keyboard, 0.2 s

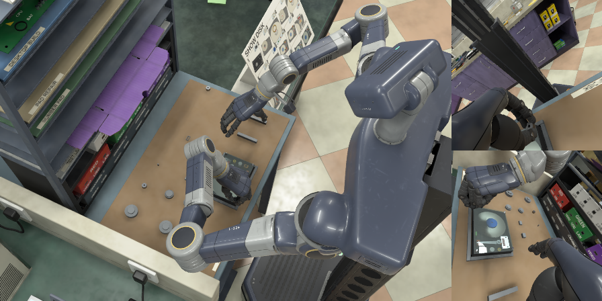R 99 1374 844, 0 100 0, -91 0 -42, 96, tips 15 -18 120, 21 110 122, 4 112 122, -12 113 119, -27 106 101. L 66 1428 621, 0 100 0, -95 0 32, 5, tips 16 -36 124, 24 -56 126, 7 -56 125, -10 -41 57, -22 -41 52. Base. Camera 2359, 2 88 48, 100 -3 0

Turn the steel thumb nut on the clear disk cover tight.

L> e21 x5 little -1 -2 -1
